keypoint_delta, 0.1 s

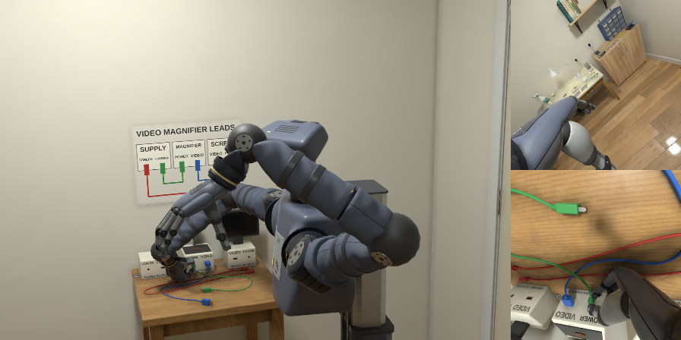R -260 840 2208, 42 9 90, -14 99 -4, 0, tips 14 35 124, 17 54 125, 7 45 63, -10 43 56, -22 41 51. L -127 392 1135, 0 100 0, 99 0 12, 96, tips 15 12 123, 21 -106 124, 4 -106 125, -13 -107 122, -28 -104 102. Base. Camera 880, -1 21 98, 100 3 0

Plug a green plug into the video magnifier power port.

R500499508500502500501502500t504530486i506471484m500500501r500500501l501500500 L500500501 B500500500
